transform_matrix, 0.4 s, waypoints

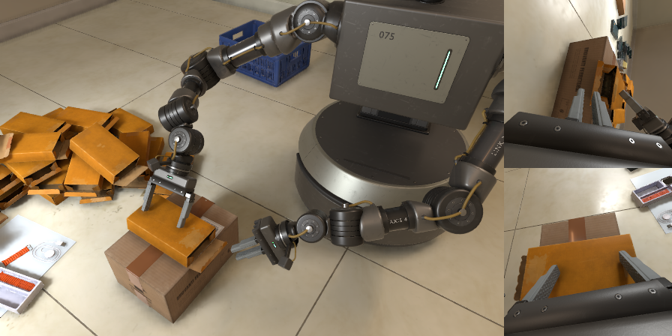R 554 -476 205, 65 -4 -76, -5 -100 0, 110. L 548 -251 169, 39 -78 -49, -8 -57 82, 16. Camera 1032 26 968, -66 -33 -67, -44 90 0
right matrix: 0.754 -0.055 0.654 0.554 -0.042 -0.998 -0.036 -0.476 0.655 0.000 -0.755 0.205; gripper: 0.110
left matrix: 0.917 -0.084 0.391 0.548 0.279 -0.565 -0.776 -0.251 0.286 0.821 -0.495 0.169; gripper: 0.016

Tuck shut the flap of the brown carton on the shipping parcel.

right matrix: 0.755 -0.054 0.654 0.554 -0.041 -0.999 -0.036 -0.476 0.655 0.001 -0.756 0.203
left matrix: 0.916 -0.086 0.393 0.551 0.280 -0.566 -0.776 -0.257 0.289 0.820 -0.494 0.165
